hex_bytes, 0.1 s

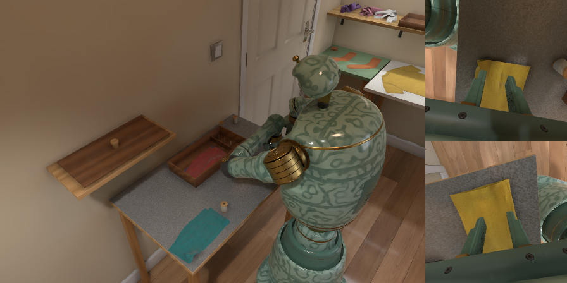R 375 1035 1274, -2 100 0, 74 2 -67, 35. L 252 1030 1131, 0 100 0, -74 0 68, 32. Base. Camera 1106, -2 63 78, 100 3 0

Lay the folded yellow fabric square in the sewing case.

84E84C81C800800800AEF7AF7BB81F800800800B4B800800800
